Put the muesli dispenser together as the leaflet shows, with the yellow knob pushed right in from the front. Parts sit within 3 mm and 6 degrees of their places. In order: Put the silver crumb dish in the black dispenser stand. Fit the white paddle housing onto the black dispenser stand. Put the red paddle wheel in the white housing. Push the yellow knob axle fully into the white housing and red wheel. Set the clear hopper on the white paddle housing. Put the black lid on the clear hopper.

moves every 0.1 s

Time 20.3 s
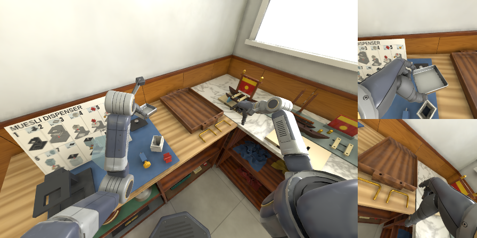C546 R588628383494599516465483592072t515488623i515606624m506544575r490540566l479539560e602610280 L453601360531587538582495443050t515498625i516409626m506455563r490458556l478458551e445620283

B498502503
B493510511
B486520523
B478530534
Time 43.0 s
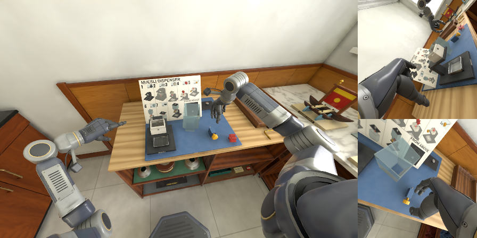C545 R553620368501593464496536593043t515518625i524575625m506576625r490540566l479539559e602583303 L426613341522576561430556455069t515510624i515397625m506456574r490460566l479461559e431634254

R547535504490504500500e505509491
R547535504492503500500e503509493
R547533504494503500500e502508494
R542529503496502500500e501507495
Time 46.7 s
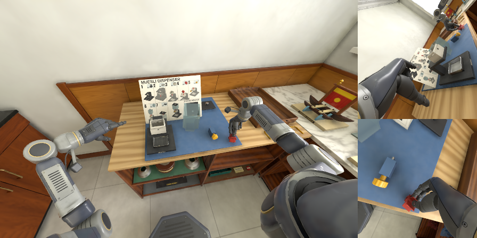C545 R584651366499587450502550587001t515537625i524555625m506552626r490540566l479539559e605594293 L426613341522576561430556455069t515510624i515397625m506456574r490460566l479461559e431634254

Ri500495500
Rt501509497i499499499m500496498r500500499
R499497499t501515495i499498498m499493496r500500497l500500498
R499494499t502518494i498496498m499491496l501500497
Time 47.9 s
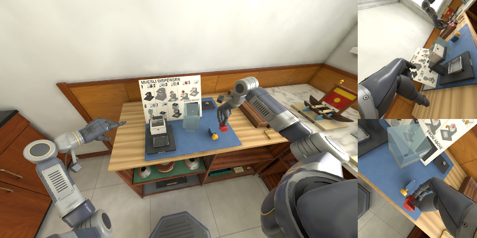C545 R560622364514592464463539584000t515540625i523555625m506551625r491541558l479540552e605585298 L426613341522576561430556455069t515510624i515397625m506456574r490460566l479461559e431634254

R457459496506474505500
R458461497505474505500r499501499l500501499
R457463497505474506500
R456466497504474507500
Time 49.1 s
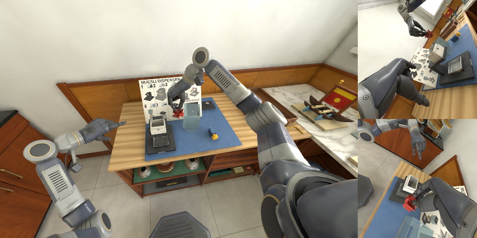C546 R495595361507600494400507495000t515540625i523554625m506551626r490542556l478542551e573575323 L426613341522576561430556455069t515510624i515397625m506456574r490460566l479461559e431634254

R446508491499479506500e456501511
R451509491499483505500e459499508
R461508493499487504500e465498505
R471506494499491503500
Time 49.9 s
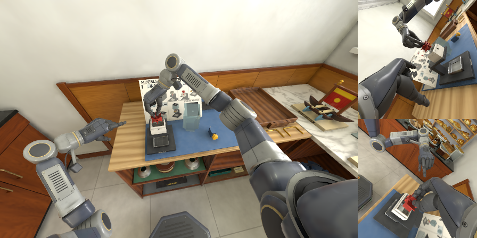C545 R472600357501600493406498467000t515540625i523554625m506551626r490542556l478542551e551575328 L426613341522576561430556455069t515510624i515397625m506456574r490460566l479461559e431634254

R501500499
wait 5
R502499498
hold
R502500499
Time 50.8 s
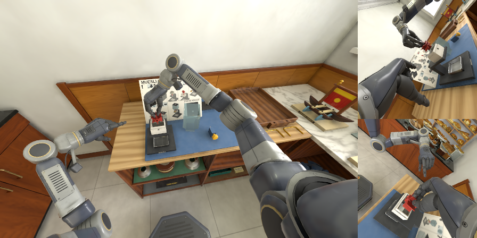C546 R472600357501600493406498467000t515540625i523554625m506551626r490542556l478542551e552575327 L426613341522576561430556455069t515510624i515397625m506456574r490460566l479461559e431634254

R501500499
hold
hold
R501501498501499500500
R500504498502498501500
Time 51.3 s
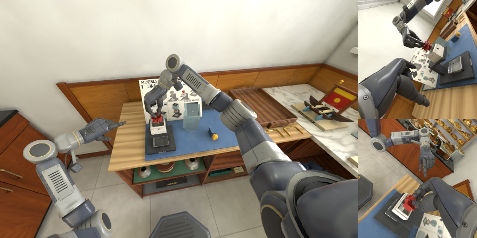C546 R472601357501600493406498466000t515540625i523554625m506551626r490542556l478542551e552575327 L426613341522576561430556455069t515510624i515397625m506456574r490460566l479461559e431634254

R500510499
R501514499501499500500
R501514499t499514495
R501512500
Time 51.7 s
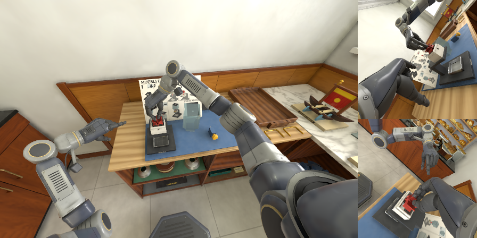C546 R472606357500600495406498465000t515540625i523554625m506551626r490542556l478542551e552579327 L426613341522576561430556455069t515510624i515397625m506456574r490460566l479461559e431634254

R501508499503500501500
R501505498505500501500
R501505497506500501500
R501507496505500501500
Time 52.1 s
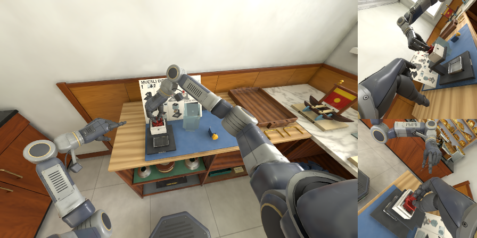C545 R472609357499600502406500465000t514540625i523554625m506551626r490542556l478542551e554581326 L426613341522576561430556455069t515510624i515397625m506456574r490460566l479461559e431634254

R501510497503500501500
R501512498e504504499
R501509499e502502499
R501505499
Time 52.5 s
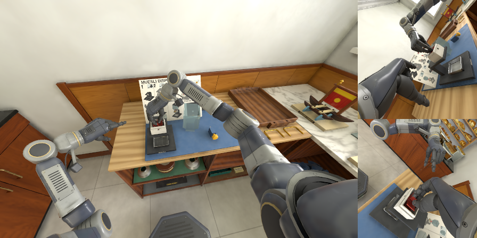C546 R472614357498600503406499465000t514540625i523554625m506551626r490542556l478542551e557584325 L426613341522576561430556455069t515510624i515397625m506456574r490460566l479461559e431634254

hold
R501501498
hold
hold
Rt500507498i500497499m500496498
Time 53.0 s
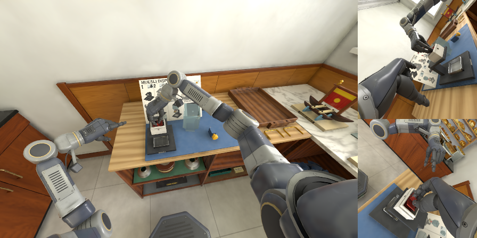C545 R472614357498600503406499465000t514540625i523554625m506552626r490542556l478542551e557584325 L426613341522576561430556455069t515510624i515397625m506456574r490460566l479461559e431634254

R501502498t500499500i500499500m500499500
R501500498t500499500i500502500m500501500
R502496498t500497500i500503500m500503500
R502485499t500497500i500504500m500504500
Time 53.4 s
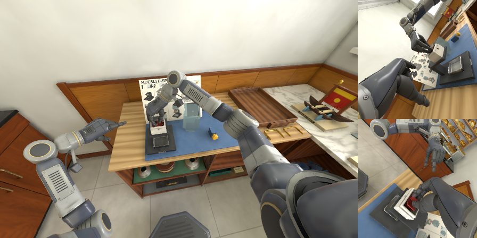C546 R472614357498600503406500465003t514537625i523556625m506553626r490542556l478542551e557584325 L426613341522576561430556455069t515510624i515397625m506456574r490460566l479461559e431634254

R501477499t500493500i500507500m500509500r500499502l500499501
R500479498t500493500m500509500r500499504l500498504
R500486498l500499503
Rt501498500r500499506l501499505
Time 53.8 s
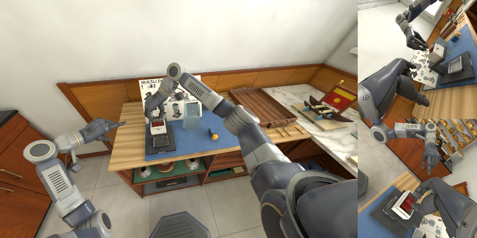C545 R472606356498600503406499465018t514530625i523563625m506563626r490541560l478540554e556580326 L426613341522576561430556455069t515510624i515397625m506456574r490460566l479461559e431634254

R501498500l501499504
Rr500499505l501499504
Rr500500502l500500502
Rt500497500i500503500m500503500r500500501
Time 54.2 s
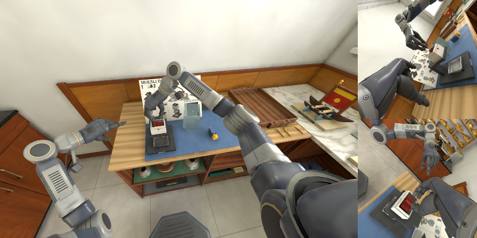C546 R472605357498600503406499465019t515530625i523564625m506564626r490540565l479539559e555580326 L426613341522576561430556455069t515510624i515397625m506456574r490460566l479461559e431634254

R504499498501500500500t500489500i500512500m500511500
R511497498502501501500t500481500i500519500m500519500
R526495496503502505500t500476500i500523500m500523500e529509494
R540494494505503508500m500517499r500500501e545516487
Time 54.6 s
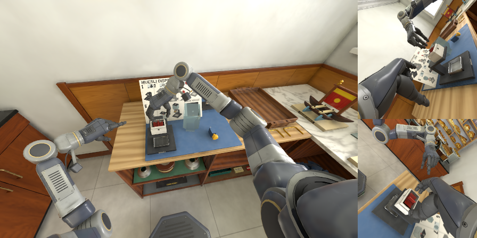C546 R480604356494600507406497467064t515508625i523587626m506586626r490540566l479539559e562582325 L426613341522576561430556455069t515510624i515397625m506456574r490460566l479461559e432634254

R553496493507505510500t500491499e554526477
R561498491509506513500e557534465
R563501491510507514500i500501500e554540454
R562505490511508514500e544544445
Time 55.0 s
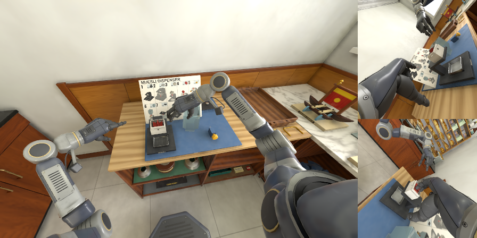C545 R501604354479596520405484473074t515503624i523591626m506592625r490540566l479539559e586596310 L426613341522576561430556455069t515510624i515397625m506456574r490460566l479461559e431634254

R560512491511508515500e531548437
R558520492511507515500e516549432
R554528493511507513500
R550534495511506512500
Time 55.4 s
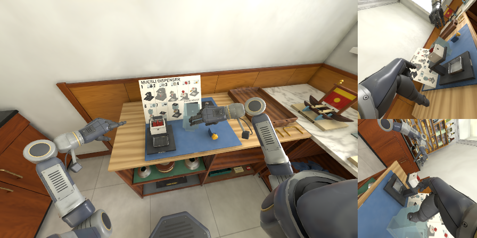C545 R528613351461582542408466481074t515503624i523591626m506592625r490540566l479539559e594617281 L426613341522576561430556455069t515510624i515397625m506456574r490460566l479461559e431634254

R547540498509505510500
R544544501507504507500
R541546503504502504500e489511479
R540545505502501502500e499502490
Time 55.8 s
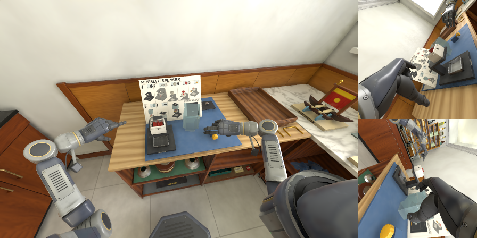C545 R547631353455573551411458482074t515503624i523591626m506592625r490540566l479539559e586628264 L426613342522576561430556455069t515510624i515397625m506456574r490460566l479461559e431634254

R536540506
R530533505
R519520503
R509509501
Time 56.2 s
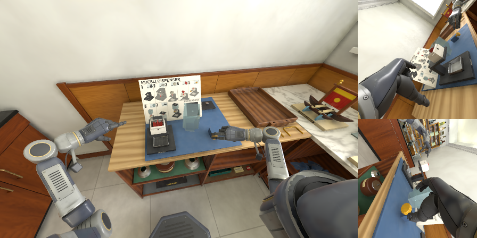C545 R558644355454572552411457482074t515503624i523591626m506592625r490540566l479539559e587628264 L426613342522576561430556455069t515510624i515397625m506456574r490460566l479461559e431634254

R504503500
hold
hold
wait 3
R498499500
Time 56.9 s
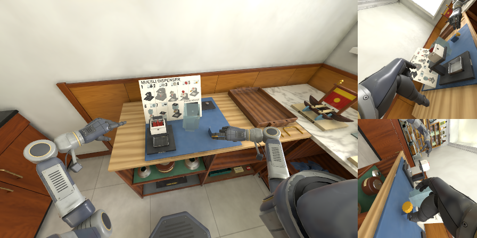C545 R559644355455573552411458482074t515503624i523591626m506592625r490540566l479539559e587627265 L426613342522576561430556455069t515510624i515397625m506456574r490460566l479461559e431634254

hold
hold
hold
R500502500t500509500i500493500m500491500
R499505502t500513500i500489500m500488500
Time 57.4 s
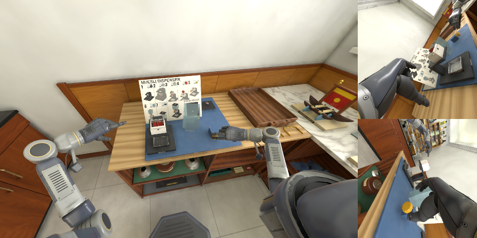C545 R558644355455573552411458482073t515503624i523591626m506591625r490540566l479539559e587627265 L426613342522576561430556455069t515510624i515397625m506456574r490460566l479461559e431634254

R497511507t500512500i500489500m500488500
R496516511499501500500t500511500i500489500m500488500
R497517512t500510500i500488500m500488500
R498515511t500509500i500487500m500488500
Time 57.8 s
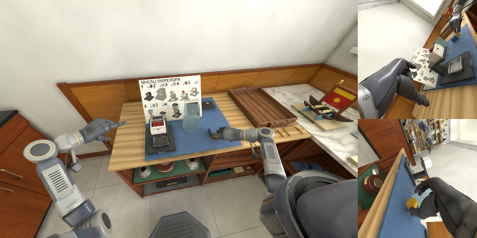C545 R557650359455573551411458483042t515518624i524576626m506575625r490540566l479539559e587627268 L426613342522576561430556455069t515510624i515397625m506456574r490460566l479461559e431634254

R498511507t500509500i500494500m500495500
R499506504t500503500i500494500m500495500
Rt501503499i500496499m500496499r500500499
Rt502514496i499490497m500490496r500500497l500500498
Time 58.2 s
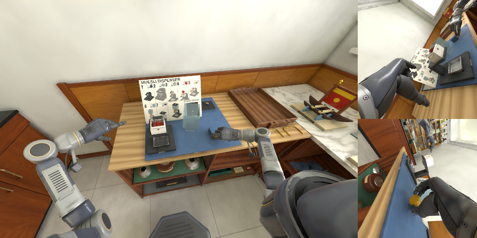C545 R557654362455573551411457482030t515524625i524568626m506569626r490540566l479539559e587626271 L426613342522576561430556455069t515510624i515397625m506456574r490460566l479461559e431634255

Rt503525492i498486495m499486494l501500497
Rt503527491i498485495m499486494r500500497
Rm499486495r500500497l501501498
Rt503525492r500500497l501500498
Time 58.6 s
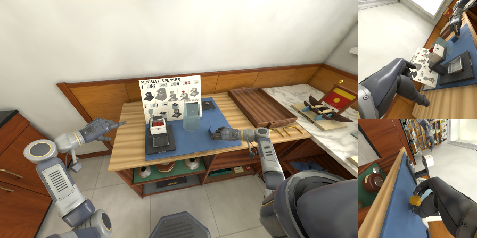C545 R557654362455573551411457482027t515525624i525567625m506568625r490540562l479540556e587626271 L426613342522576561430556455069t515510624i515397625m506456574r490460566l479461559e431634255

Ri497486496r500500497l500500498
R501501499r500500497l500500498
R501501495
R503501487r500501497l500501498
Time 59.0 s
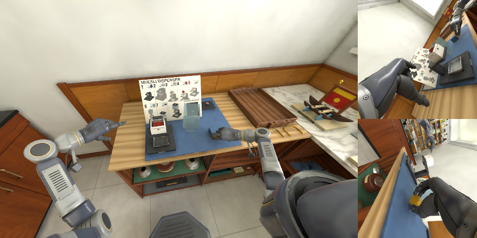C545 R557654361455573551411458483027t514525624i524566625m506568625r490540559l479540553e587627270 L426613342522576561430556455069t515510624i515397625m506456574r490460566l479461559e431634254

R505501477e496506481
R505500469e493509475
R504498465500500499500t506525492i498490497m500484494r499501499l500501499
R496491465501500498500
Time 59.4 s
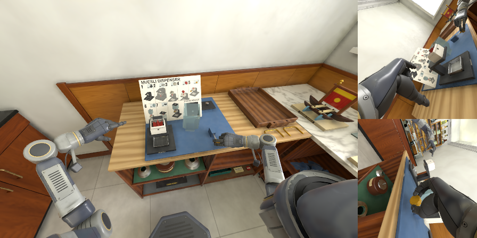C545 R558654350455573551411458482026t514526624i524564625m506568626r490541557l478541552e583630260 L426613341522576561430556455069t515510624i515397625m506456574r490460566l479461559e431634254

R486483468501500496500
R472474472501500492500t504527491i498488497m500481493r500502499
R461467477502500489500
R455464483503500488500t500527491m500482493e467508496
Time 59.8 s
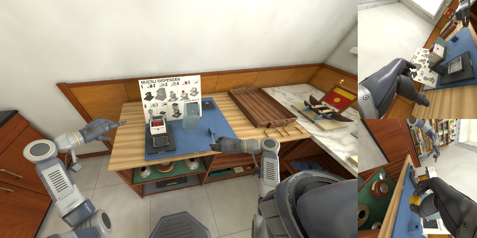C545 R548644338464576554407469482024t518526624i524562625m506567626r490543556l478542551e569636252 L426613342522576561430556455069t515510624i515397625m506456574r490460566l479461559e431634254

R452465487503500487500e478505502
R449470492503500487500t498525492i498491497m499484493e495501505
R446474495503500488500t498522493i498492497m499486494
R444480494503500489500t498520495i499493498m500487495
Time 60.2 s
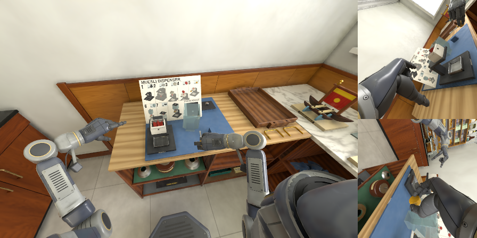C545 R527631335480580557402489481024t517526624i523562625m505567626r490543556l478542551e566637254 L426613342522576561430556455069t515510624i515397625m506456574r490460566l479461559e431634254

R443485492503499490500t498518495i499494498m501488495
R443488487502499494500m500487495
R444490482502500497500t498517495i499495498m500488495
R445490477t498519494m500487494
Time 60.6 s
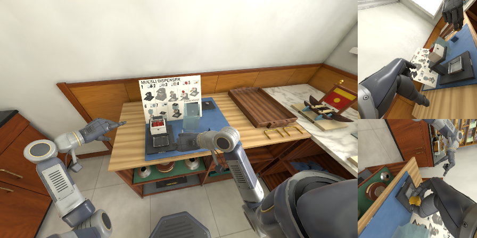C545 R502626330489580559402500481024t516525624i524562625m506567626r490543556l478542551e571634266 L426613342522576561430556455069t515510624i515397625m506456574r490460566l479461559e431634254

R447489475t499521494i499493498m500485494
R454490476t500525492i498491498m500483493
R463491480t500527491i498490497m499482492
R476494486
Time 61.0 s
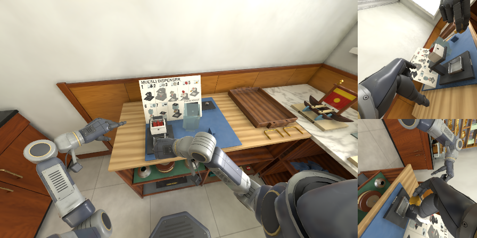C545 R484622321489579560402501481024t516526624i524562625m506567626r490543556l478542551e567631282 L426613342522576561430556455069t515510624i515397625m506456574r490460566l479461559e431634254

R488497492t500526492i498491497
Rt500525492i498492497m500483493
R500499499t500523492m501484493
Rt499521494i499494498m501486494
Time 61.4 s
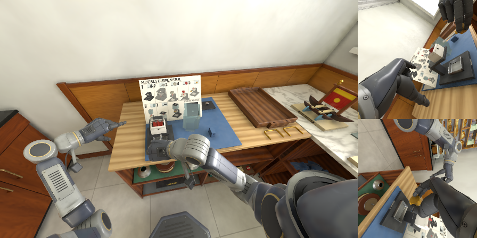C545 R479621319489579560402500481024t516526624i523562625m505567626r490543556l478542551e565630285 L426613342522576561430556455069t515510624i515397625m506456574r490460566l479461559e431634254

Rt499520494
Rm500485494
Rt499519495i499495498
hold
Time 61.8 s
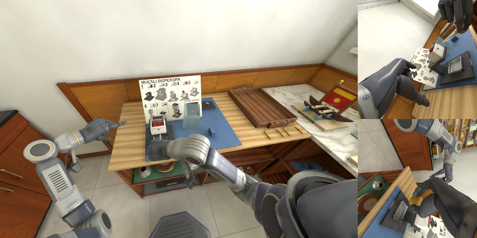C545 R479621319488579560402500481024t515525624i524562625m506567626r490543556l478542551e565630285 L426613342522576561430556455069t515510624i515397625m506456574r490460566l479461559e431634254

Rt499521494i499494498
Rt500522493
R501500499t500523493m499484493
hold
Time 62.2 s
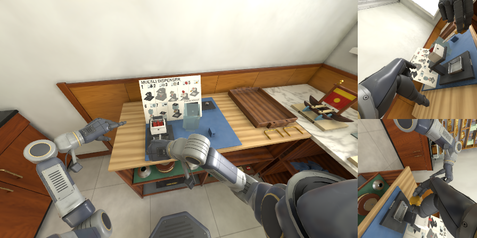C545 R479621319488579560402500481024t515525624i524562625m506567626r490543556l478542551e565630284 L426613342522576561430556455069t515510624i515397625m506456574r490460566l479461559e431634254

Rt501524492i498493498m500483492
Rt501525492
hold
R501499499500499500500
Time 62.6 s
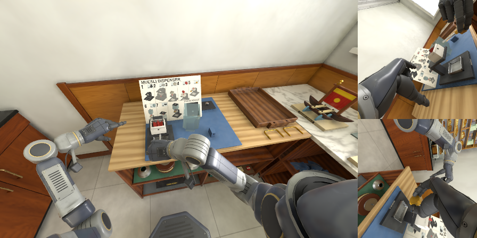C545 R479621319488579560402500481024t515526624i524562625m507567626r490543556l478542551e565630284 L426613342522576561430556455069t515510624i515397625m506456574r490460566l479461559e431634254

R501499501499499500500
R501498505497498499500
R500497509496496499500t501523493m499483493
R499496512495495499500
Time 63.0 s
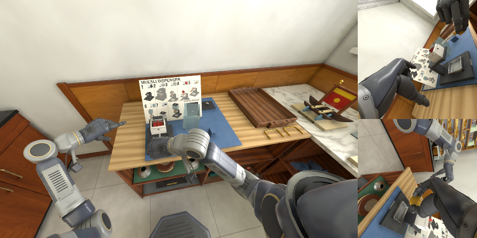C545 R479620321487582556403500477024t515526624i524562625m507567626r490543556l478542551e565628289 L426613342522576561430556455069t515510624i515397625m506456574r490460566l479461559e431634254

R499496513494494499500
R500496510495495499500
R500496506497497500500
hold
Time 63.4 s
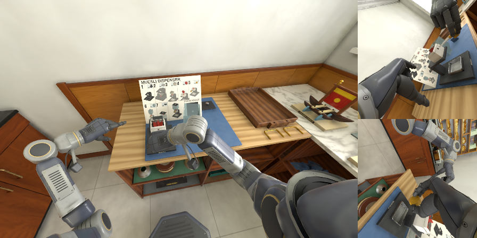C545 R478619325485586549404500471024t515525624i524562625m507567626r490543556l478542551e566624295 L426613341522576561430556455069t515510624i515397625m506456574r490460566l479461559e431634254

R500499500i499494498m499484493
hold
hold
R501500500499500500500
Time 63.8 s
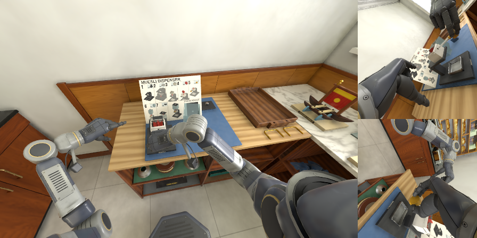C545 R478619325484586549404499471024t515525624i524562625m507567626r490543556l478542551e566624295 L426613341522576561430556455069t515510624i515397625m506456574r490460566l479461559e431634254

R500500501
R499500503499501500500
R499499505499501500500
R499499506
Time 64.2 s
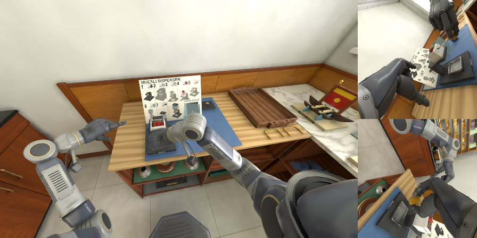C545 R478619327485587547404499471024t515525624i524562625m507567626r490543556l478542551e565623297 L426613341522576561430556455069t515510624i515397625m506456574r490460566l479461559e431634254

R499499507
R499500507
R499500507
R500499505
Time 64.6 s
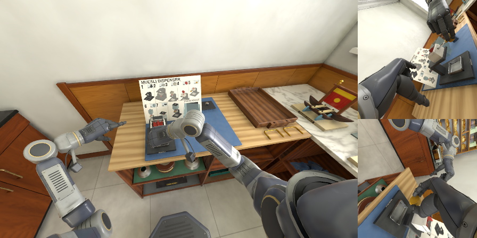C545 R477619330485587547404499471024t515525624i524562625m507567626r490543556l478542551e565622298 L426613341522576561430556455069t515510624i515397625m506456574r490460566l479461559e431634254

R500499503
hold
hold
hold
R500499502
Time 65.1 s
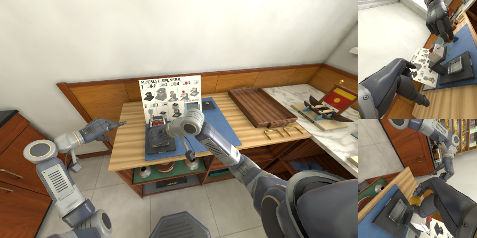C545 R477619331485587547404499471024t515525624i524562625m507567626r490543556l478542551e565622299 L426613341522576561430556455069t515510624i515397625m506456574r490460566l479461559e431634254

R500499506
R498499512
R497500516
R497500517499500500500e500491510
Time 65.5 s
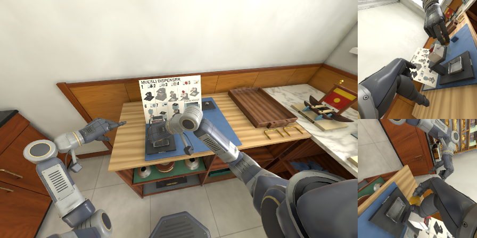C545 R476619337485587547404499471024t515525624i524562625m507567626r490543556l478542551e565620301 L426613341522576561430556455069t515510624i515397625m506456574r490460566l479461559e431634254

R498499515
R499499512
R499499508t502523493i498495499m499483493
R499499504
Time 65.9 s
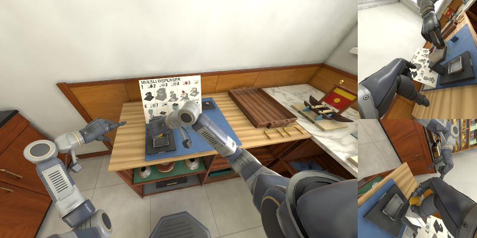C545 R475619342485587546404499471024t515526624i524562625m507567626r490543556l478542551e564617304 L426613341522576561430556455069t515510624i515397625m506456574r490460566l479461559e431634254

R500500501
R501500500t501522493m499483492
Rt501521494
Rt501520494i499496499m499484493
Rt501521494
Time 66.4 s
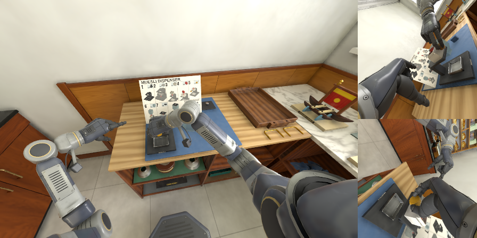C545 R475619343485587546404499471024t516526624i523562625m506567626r490543556l478542551e564617304 L426613341522576561430556455069t515510624i515397625m506456574r490460566l479461559e431634254

Rt501516496i499497499m500488495
R501499500t500505499i500499500m500496499
R500499501t500499500i500501500m500501500
Rt500498500i500502500m500502500
Rt500497500i500504500m500503500
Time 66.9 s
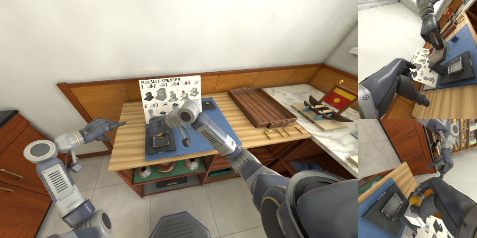C545 R475619343485587546404499471028t516524624i524563625m506569626r490543556l478542551e564617305 L426613342522576561430556455069t515510624i515397625m506456574r490460566l479461559e431634254

R501500500t500496500i500505500m500503500
R501499497t500489500i500518500m500511499r500498504l500499501
R502495488t500487500i500525499m500517499r500499503l501498505
R504491480t499491500i499519499m500511499r500498507l500499504
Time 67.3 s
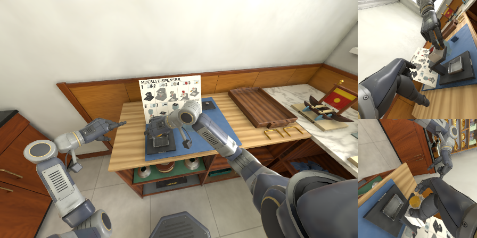C546 R475618340485587546404499471058t516512625i524585625m506584625r490542559l479540554e564617304 L426613341522576561430556455069t515510624i515397625m506456574r490460566l479461559e431634254

R504491480i499505500m500503500r500500504l500499503
R503493485i500497501r500500504l500500502
R502496492r500500502
Rr500500502l501500502
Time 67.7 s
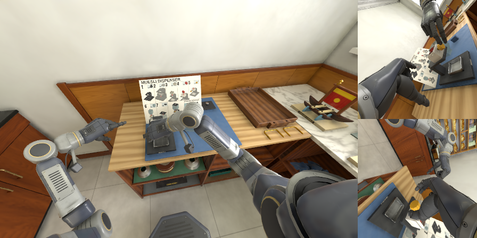C545 R476616335485587546404499471060t515510624i524584626m506584625r490541564l478540557e565618303 L426613341522576561430556455069t515510624i515397625m506456574r490460566l479461559e431634254

hold
Rr500499501l500500502
Rr500499501
Rt500495501i500507499m500503500r500499502l500500501
Rt499480498i499523494m500515497r499499512l501499507
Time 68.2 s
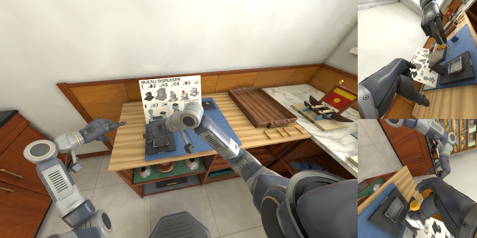C545 R476616335485587546404499471067t515506625i524589625m506586625r490540567l478539560e565618303 L426613341522576561430556455069t515510624i515397625m506456574r490460566l479461559e431634254

Rt500466491i498533489m499528493r497523541l500505528
Rt499464484i498536483m498536487r495565545l495539544
Rt499475485m498530486r498588521l489580521
Rt500487489i499511492m499518490l491576493
